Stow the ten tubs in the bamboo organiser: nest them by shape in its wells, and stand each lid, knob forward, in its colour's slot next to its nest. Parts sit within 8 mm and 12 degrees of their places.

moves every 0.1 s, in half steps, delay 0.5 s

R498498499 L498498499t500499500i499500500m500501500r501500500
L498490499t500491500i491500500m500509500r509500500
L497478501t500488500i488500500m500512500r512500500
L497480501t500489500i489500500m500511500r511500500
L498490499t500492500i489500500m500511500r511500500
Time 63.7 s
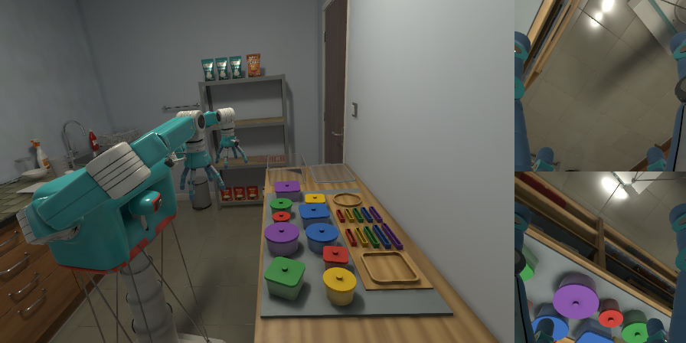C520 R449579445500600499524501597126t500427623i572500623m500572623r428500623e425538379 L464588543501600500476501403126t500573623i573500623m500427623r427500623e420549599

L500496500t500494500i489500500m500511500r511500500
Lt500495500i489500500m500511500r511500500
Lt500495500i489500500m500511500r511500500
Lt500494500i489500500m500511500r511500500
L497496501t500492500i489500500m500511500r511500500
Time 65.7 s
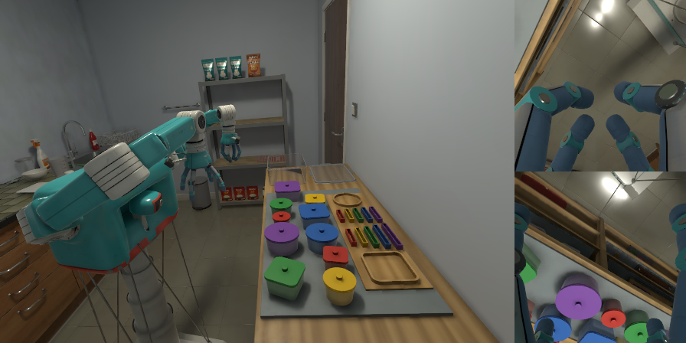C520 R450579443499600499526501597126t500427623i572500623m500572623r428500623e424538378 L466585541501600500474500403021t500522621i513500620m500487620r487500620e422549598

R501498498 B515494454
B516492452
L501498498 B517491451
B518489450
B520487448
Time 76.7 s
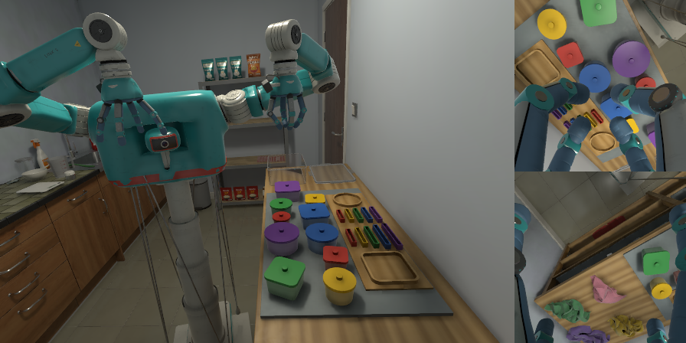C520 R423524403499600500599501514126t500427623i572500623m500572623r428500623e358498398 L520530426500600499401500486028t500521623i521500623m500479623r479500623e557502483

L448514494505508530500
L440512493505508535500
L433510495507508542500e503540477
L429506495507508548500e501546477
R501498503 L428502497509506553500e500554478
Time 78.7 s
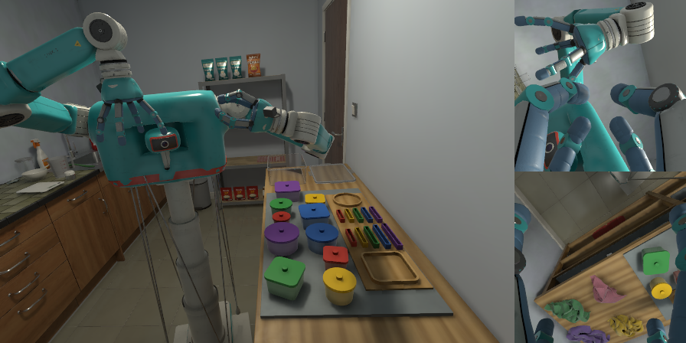C520 R423524403499600500599501514126t500427623i572500623m500572623r428500623e358498398 L484510406413452487547428448028t500521623i521500623m500479623r479500623e548563478

L629602522571504608500
L614618544565506610500
L598632563558506612500
L574640584552504612500
L555644604552500607500
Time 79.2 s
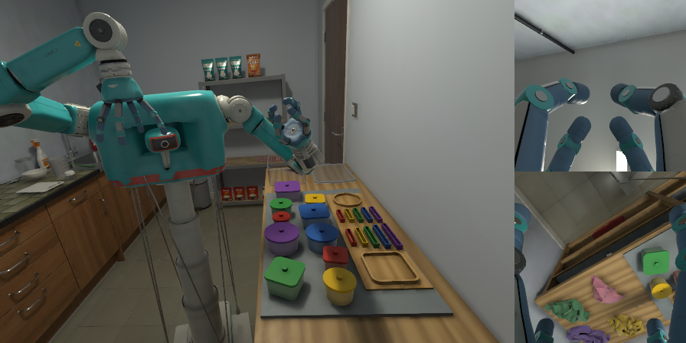C520 R424524403499600500599501514126t500427623i572500623m500572623r428500623e358498398 L522521397477430432573533440028t500521623i521500623m500479623r479500623e534583502

L539640623553494594500e406484604
L526634640554488574500e402478594
L517628656561486546500e404468584
L517624673571492518500e408462573
L516610679573502495500e419462558
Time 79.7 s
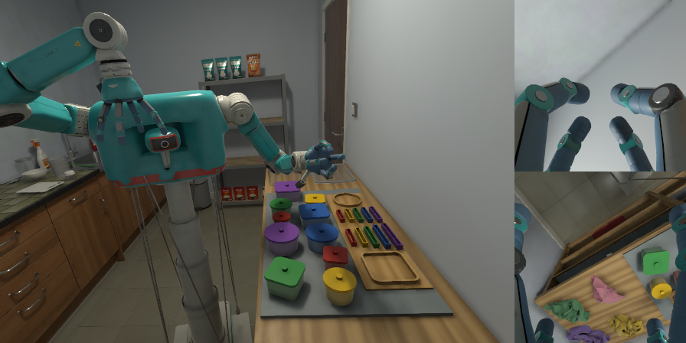C520 R424524403499600500599501514126t500427623i572500623m500572623r428500623e358498398 L546555412521475406502597475028t500521623i521500623m500479623r479500623e517589526

L514590669568512480500e436468541
L512570652562520475500e450474527
L509556637558526474500e462478519
L505546627553530476500e468480515
L500538618547530480500e474484511
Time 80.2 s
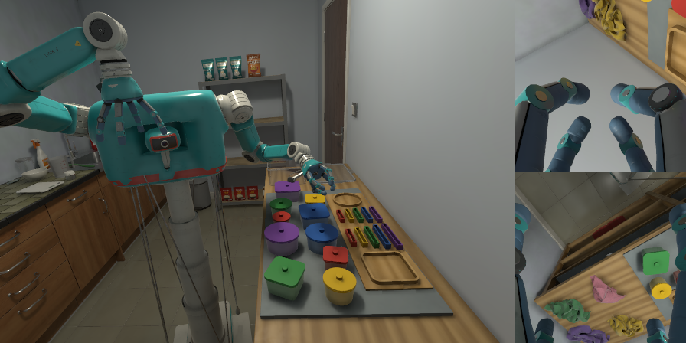C520 R423524403499600500599501514126t500427623i572500623m500572623r428500623e358498398 L554593454530542414457586527028t500521623i521500623m500479623r479500623e491581552

L497532613543532483500e475486509
L493526609543534485500e477488508
L488520605539536488500e478488506
L486516600535536493500e480488507
L481512596532534496500e481488505
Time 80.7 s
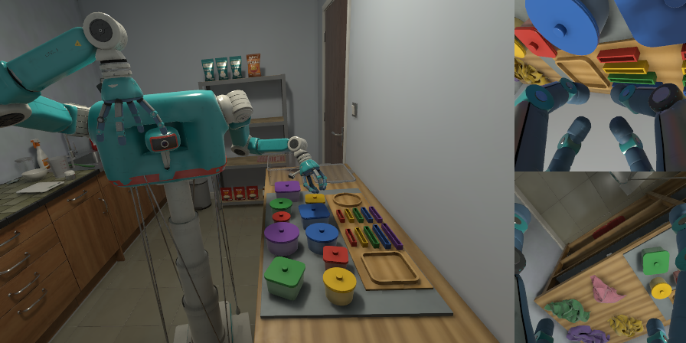C520 R423524404499600500599501514126t500427623i572500623m500572623r428500623e358498398 L556613497529577444490561579028t500521623i521500623m500479623r479500623e476573560

L478510592529534497500e481490505
L476506587526532500500e481490503
L473502582523532501500e483490504
L472500575521530502500e483490504
L470498570517528505500e486492503
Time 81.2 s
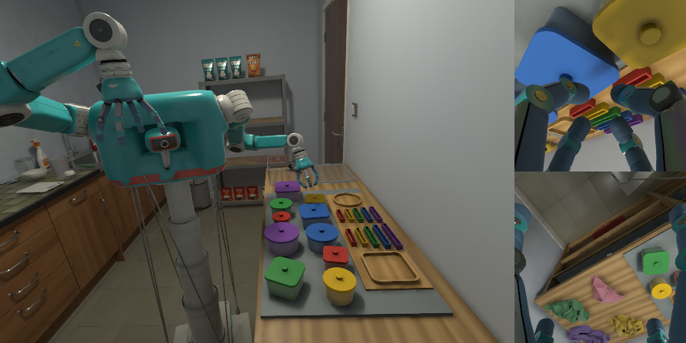C520 R423524404499600500599501514126t500427623i572500623m500572623r428500623e358498398 L553619524523590464521532592028t500521623i521500623m500479623r479500623e471570562

L469496565515526506500e487492501
L472496560513526505500e488492502
L472494553513524505500e488492502
L472492547510520506500e488492502
L475492542509518506500e491494501
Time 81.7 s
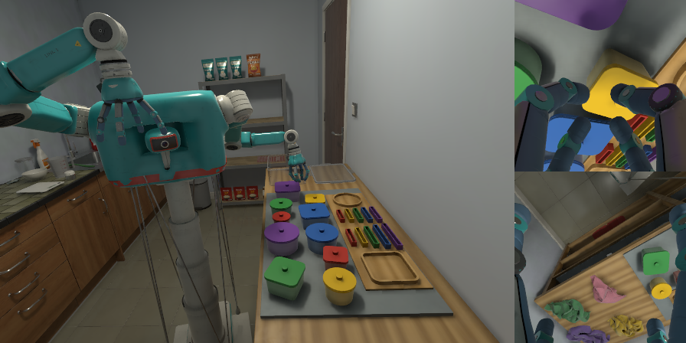C520 R423524404499600500599501514126t500427623i572500623m500572623r428500623e358498398 L546621547515597479548511587028t500521623i521500623m500479623r479500623e466567563

L477494536507516505500e491496501
L478494532504514506500e493496501
L481494527504512506500e496496500
L485494522503510503500e496496500
L489494517501508503500e496496500
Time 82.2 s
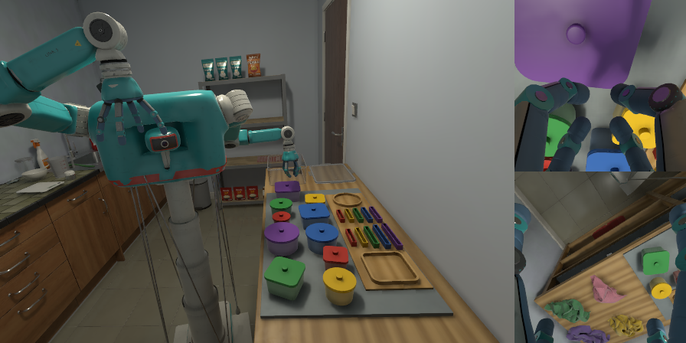C520 R423524404499600500599501514126t500427623i572500623m500572623r428500623e358498398 L538620562506599489566505575028t500521623i521500623m500479623r479500623e462565564

L491496511501506503500e497498501
L495496507e498500499
L497498503
hold
hold
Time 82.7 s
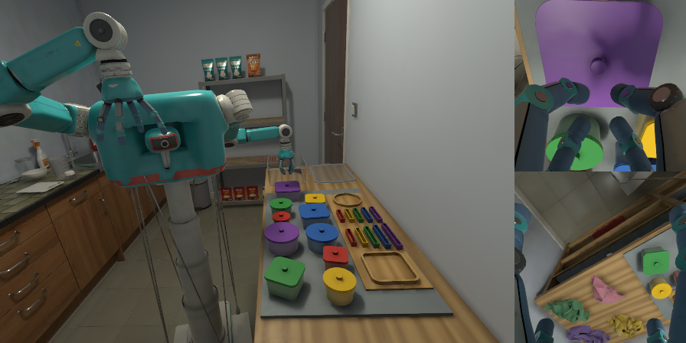C520 R423524404499600500599501514126t500427623i572500623m500572623r428500623e358498398 L533619570501600492574505567028t500521623i521500623m500479623r479500623e460563564

hold
hold
hold
L501498498
hold
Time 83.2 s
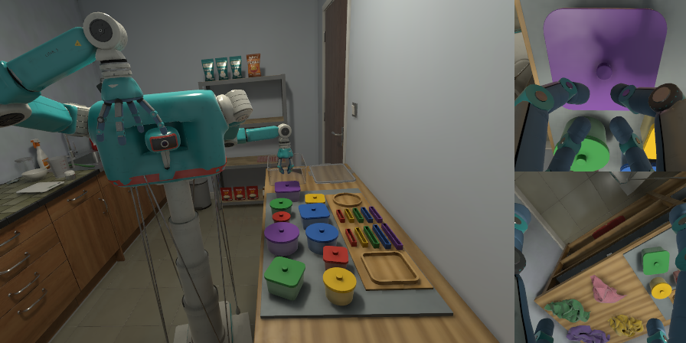C520 R423524404499600500599501514126t500427623i572500623m500572623r428500623e358498398 L532618572500600493575505566028t500521623i521500623m500479623r479500623e460563564

hold
L503524497e505528483
L504552495e507544473
L503562497501500498500e506536474
L503560499t500496500i497500500m500503500r503500500e506526481
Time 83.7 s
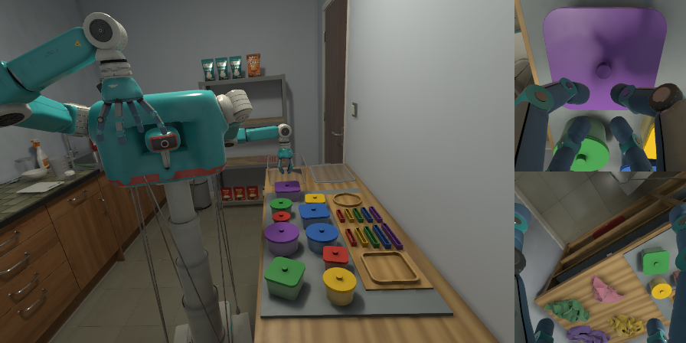C520 R423524404499600500599501514126t500427623i572500623m500572623r428500623e358498398 L532619571500600493575505566028t500521623i521500623m500479623r479500623e460563564

L502552501t500492500i492500500m500508500r508500500
L500544500t500493497i490500496m500510496r510500496
L500524500t500498500i498500500m500502500r502500500
Lr501500501
Lt500490496i486500494m500514494r513500494
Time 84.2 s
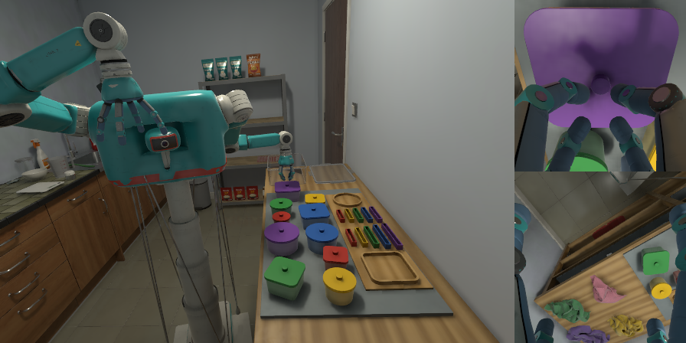C520 R424524404499600500599501514126t500427623i572500623m500572623r428500623e358498398 L533631570500600493575504566027t500520623i520500623m500480623r480500623e461571559

L500500500t500480488i471500481m500529480r529500480
L500494500t500474481i464500470m500537469r536500469
L501484496500502500500
L514468482504506495500t500476482i466500471m500535470r534500471
L528456464509512489500
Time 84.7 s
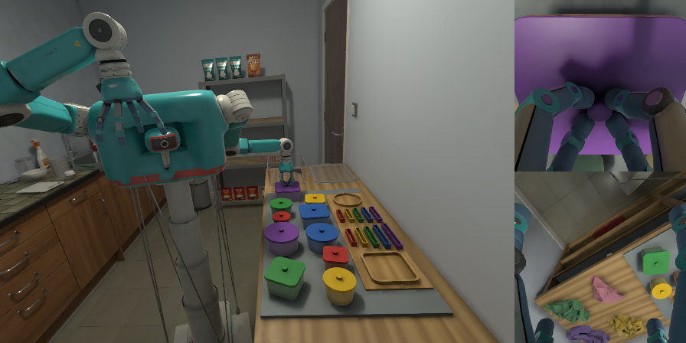C520 R423524403499600500599501514126t500427623i572500623m500572623r428500623e358498398 L533637570501600493575504566016t500514622i515500622m500485622r486500623e462573558

L539462447513518484500e497510490
L548472435516522481500e506518485
L553478428519524480500e512520486
L553480427519524480500e519522486
L553480428517524479500e521524485
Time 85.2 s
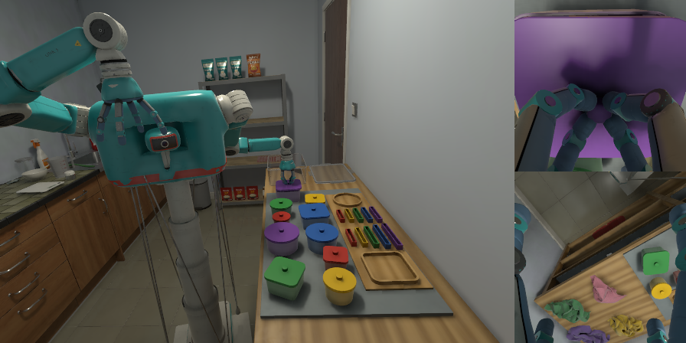C520 R423524404499600500599501514126t500427623i572500623m500572623r428500623e358498398 L535633568503600495578500563012t500512621i513500621m500486622r487500622e462572558

L552480430517524479500e526524484
L553482428519524480500e530524484
L554482431519524480500e535524482
L554482431517524479500
L552484430517524479500
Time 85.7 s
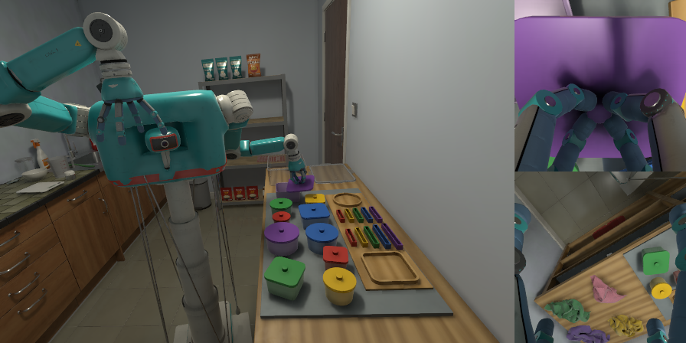C520 R423524404499600500599501514126t500427623i572500623m500572623r428500623e358498398 L549626549522597509587476544012t500512621i513500621m500486622r487500622e464576555

L552484430519524480500
L552486430520524478500e543522474
L554488431517524479500e540524471
L554490429517524479500e544520470
L552494430519524480500e544516472
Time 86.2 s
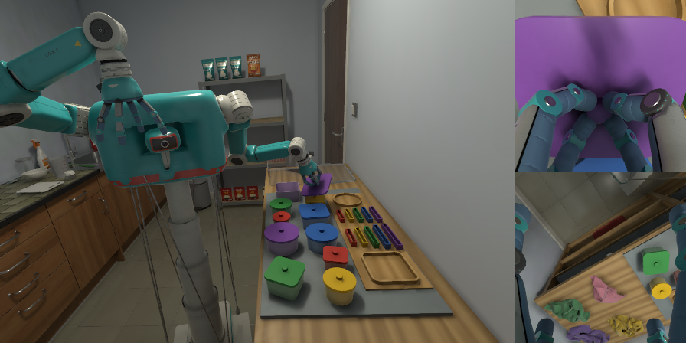C520 R423524403499600500599501514126t500427623i572500623m500572623r428500623e358498398 L564621530544588518587453517012t500512621i513500621m500486622r487500622e473583550

L551500432519524480500e540516471
L553506433517524479500
L554508431517524479500t500477484i466499472r534499471
L553508433517524479500
L553510433517524479500
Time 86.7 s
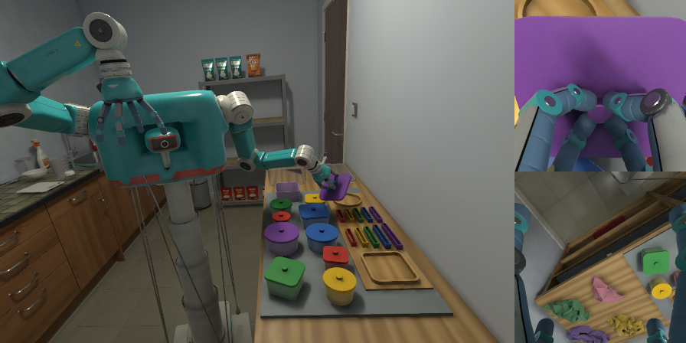C520 R423524403499600500599501514126t500427623i572500623m500572623r428500623e358498398 L579617510565573520576436489012t500512621i513500621m500486622r487500622e485588544

L554512431519524480500e540510460
L551512432519524480500e539508457
L553510433517524479500e540504460
L553512433517524479500
L554512431517524479500
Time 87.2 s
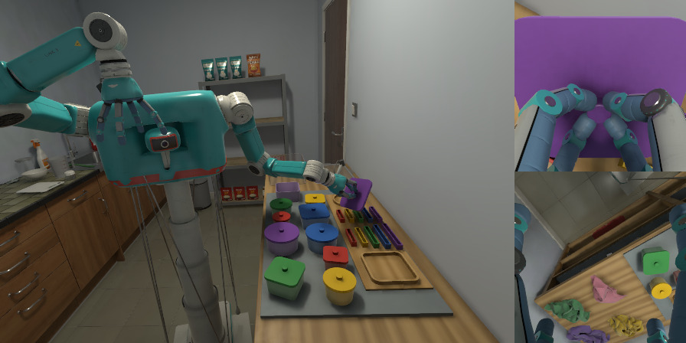C520 R423524403499600500599501514126t500427623i572500623m500572623r428500623e358498398 L594619491582555515556427461012t500512621i513500621m500486622r487500622e497592535

L552514435516524481500
L542524448515520484500i466499472r534499471
L530530463512514487500i466499472r534499471
L514518482505508493500i466499472r534499471
L502504494i466499472r534499471
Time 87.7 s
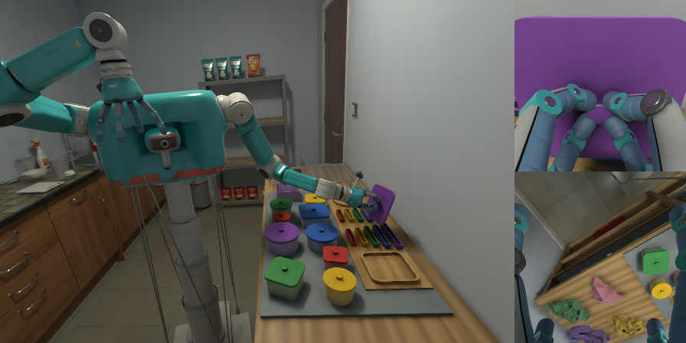C520 R423524403499600500599501514126t500427623i572500623m500572623r428500623e358498398 L610622469594533501527428436012t500512621i513500621m500486622r487500622e511593521

L499498502i466499472r534499471
Li466499472r534499471
Li466499472r534499471
L503500497498500499500i466499472r534499471
L504502495497502497500i466498472r534499471
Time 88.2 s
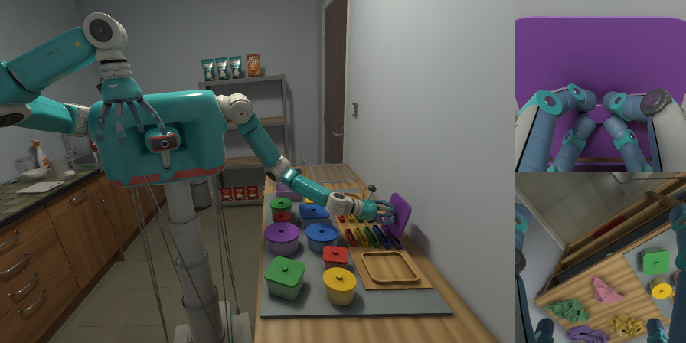C520 R424524403499600500599501514126t500427623i572500623m500572623r428500623e358498398 L617628460597525493512432428012t500512621i513500621m500486622r487500622e516593513

L501508496i466498472r534498471
L500516500i466498472r534498471
L500514500i466498472r534498471
L502508501i466498472r534498470
L504504501i466498471r534498470
L506500502i466498471r534498470
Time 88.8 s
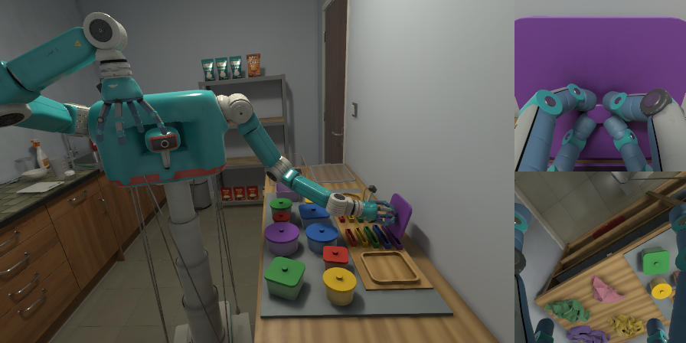C520 R423524403499600500599501514126t500427623i572500623m500572623r428500623e358498398 L618628459597524492511431429012t500512621i513500621m500486622r487500622e517593512

L502502501501500498500i466498472r534498471
L497506501500498496500i466498472r534498471
L492510503499498491500i466498472r534498471
L488512504499500487500i466498472r534498471e488510487
L488512502498502484500i466498472r534498471
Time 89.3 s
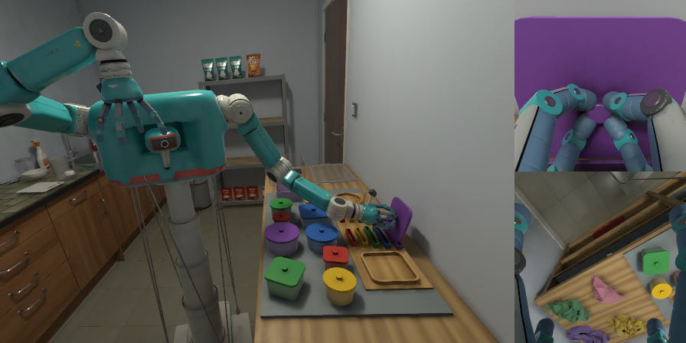C520 R423524403499600500599501514126t500427623i572500623m500572623r428500623e358498398 L619632459597523492511430429012t500512621i513500621m500486621r487500621e517593511

L492510499498500488500i466498472r534498471
L496504500500500494500i466498472r534498471
Li466498472r534498471
L499498502i466498472r534498471
Li466498471r534498470
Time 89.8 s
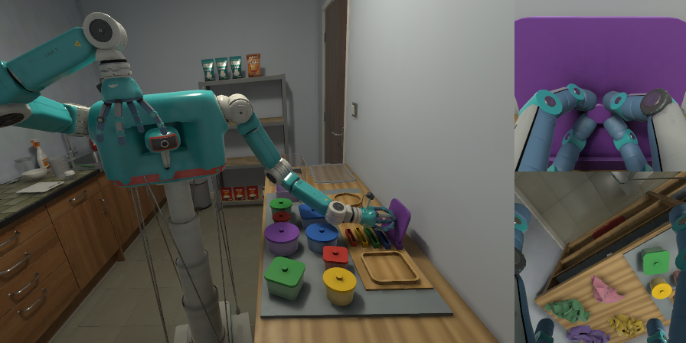C520 R423524403499600500599501514126t500427623i572500623m500572623r428500623e358498398 L617634459598517493507430429012t500512621i513500621m500486621r487500621e516594508

Lt500482489i473498481m500528480r528498480
Lt500494497i489499495m500511495r511499495
L497496501t500501500i501500500m500499500r499500500
L495496502t500502500i502500500m500498500r498500500
L492496503t500503499i503500499m500497499r497500499
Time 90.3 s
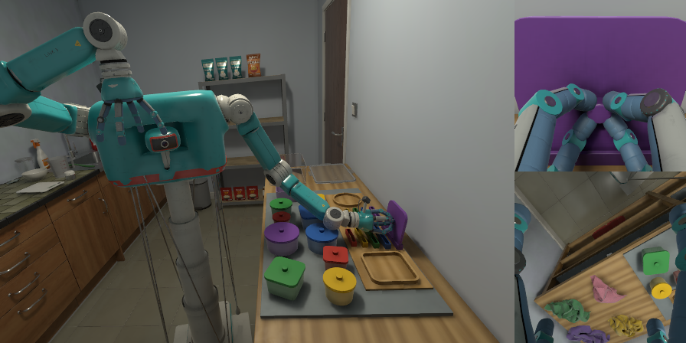C520 R423524403499600500599501514126t500427623i572500623m500572623r428500623e358498398 L616636459599512492503429429012t500512621i513500621m500486621r487500621e516595507

L481496503
L470492505499500502500m500499500
L476472512500500506500t500501500i501500500
L487454527500500511500t500501501i501500501r499500501
L489460549500498522500t500502501i502500501m500499501r498500501
L484478567501498530500t500503501i503500501m500498501r497500501
